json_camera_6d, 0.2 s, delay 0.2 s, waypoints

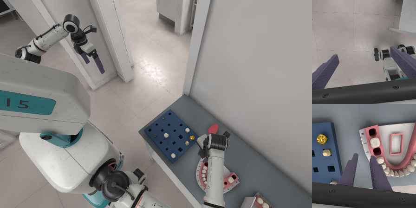R 243 274 798, 6 51 86, 46 75 -47, 30. L -362 -223 905, 5 51 86, 78 51 -35, 128. Base. Camera 1786, -5 -51 -86
{"right": {"position": [0.243, 0.274, 0.798], "rotation": [0.885, -0.425, 0.190, 0.462, 0.750, -0.473], "gripper": 0.030}, "left": {"position": [-0.362, -0.223, 0.905], "rotation": [0.618, -0.691, 0.375, 0.784, 0.509, -0.354], "gripper": 0.128}, "base": [0.000, 0.000, 0.000]}

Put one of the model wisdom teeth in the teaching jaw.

{"right": {"position": [0.179, 0.270, 0.805], "rotation": [0.999, -0.037, -0.039, 0.012, 0.860, -0.510], "gripper": 0.030}, "left": {"position": [-0.361, -0.223, 0.905], "rotation": [0.618, -0.691, 0.374, 0.784, 0.509, -0.355], "gripper": 0.128}, "base": [-0.001, 0.000, 0.000]}
